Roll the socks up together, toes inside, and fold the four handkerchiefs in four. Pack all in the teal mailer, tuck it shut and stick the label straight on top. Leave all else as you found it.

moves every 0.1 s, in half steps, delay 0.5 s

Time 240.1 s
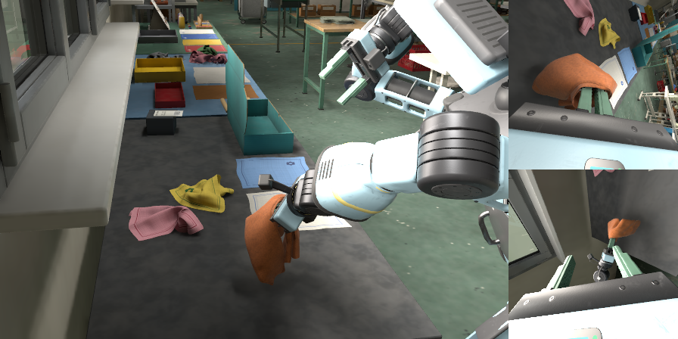C523 R545574529430565468559576526070e580585607 L516633501469558576552443564002e567562403

hold
hold
hold
hold
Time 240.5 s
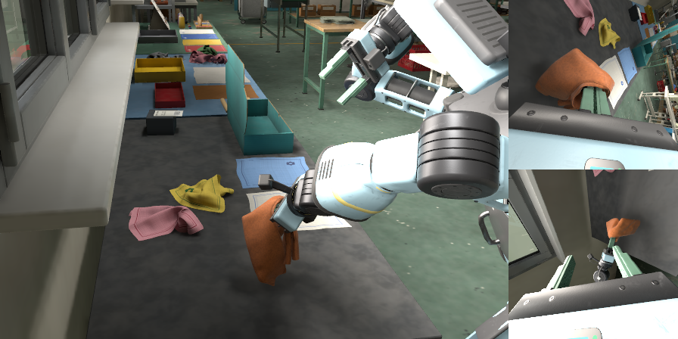C523 R545574529430565468559576526070e580585607 L516633501469558576552443564002e567562403

R499518510492496491500 L503488503502506509500
R501534519482492482500 L505474506503514520500
R500540523479490479500 L504470507502516521500
R500540523479490479500 L504470509502516521500
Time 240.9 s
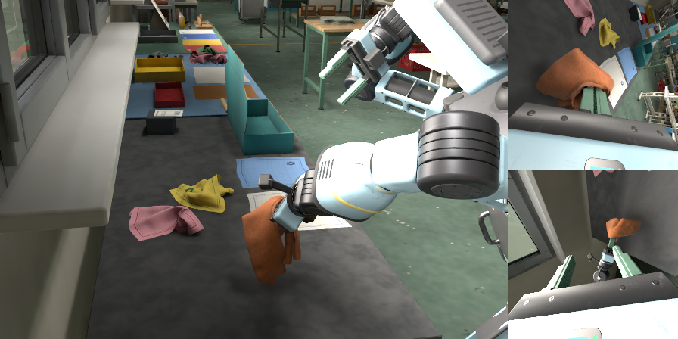C523 R545574529430565468559576526070e580585607 L516633501469558576552443564002e567562403

R498540520479490479500 L506470508502516523500
R496540520479490479500 L507470506503514524500
R495538517479490479500 L507470506503514524500
R495536517479490479500 L504470507502514523500
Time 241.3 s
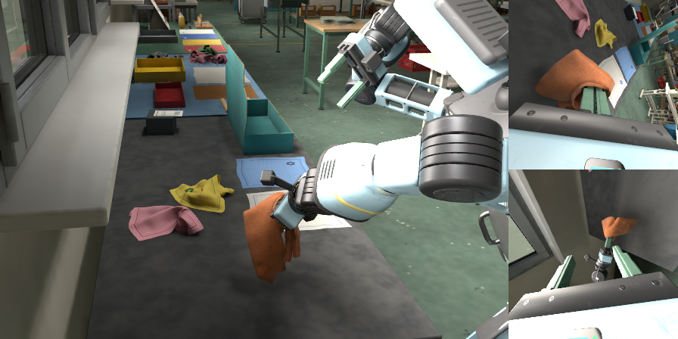C523 R545577531436567463563574523070e581590610 L517631501469555578559447561002e567562401

R494536515479488479500 L504468507502514523500
R492538514479490479500 L506470508503514524500
R492538514480490477500 L506470508503512526500
R492536512480490477500 L506470508503512526500
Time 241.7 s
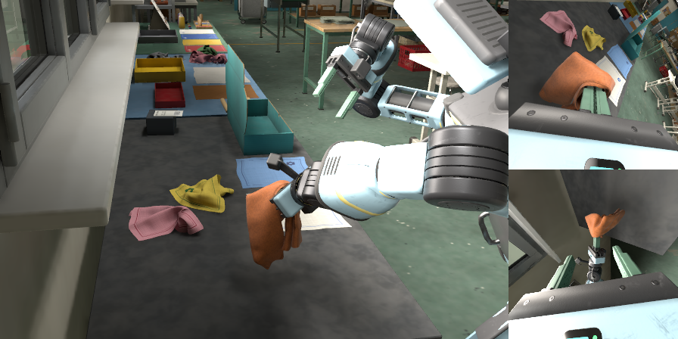C523 R544586535450569447573567517070e587602617 L518624503469548582573457553002e568564398

R490534512479490479500 L505468506503512524500
R489534509479490479500 L505470506502510523500
R488534507479490479500 L506470508501510525500
R486534506479490479500 L506470508503510526500
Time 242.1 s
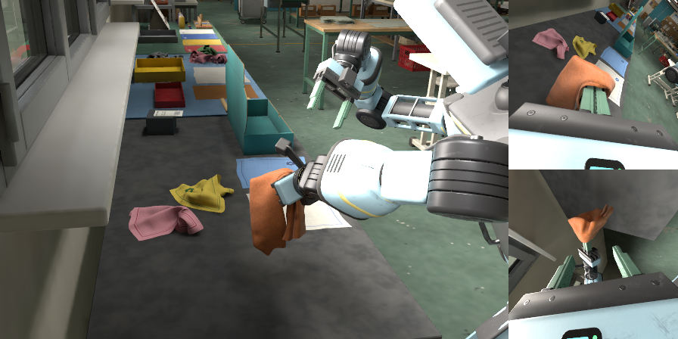C523 R543594538465566433581557513070e593611621 L519617505470542586585471544002e569567394

R484534506481490480500 L507472506503510524500
R484532506481490480500 L507470506503510526500
R484532504479490479500 L506468508503510526500
R482532503479490479500 L504468507503508526500
